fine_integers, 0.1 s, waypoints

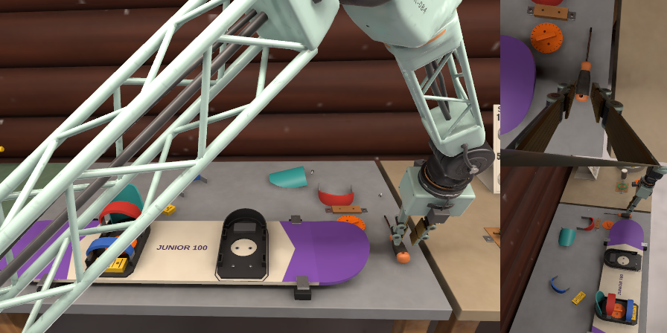R 615 -728 83, 35 -1 -94, -4 -100 0, 32. Camera -93 -367 717, 86 5 -51, 4 -100 -3
61534,-72755,8271,30889,-563,5501,3230

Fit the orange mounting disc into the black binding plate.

63632,-71139,10271,31314,-3094,4843,3221
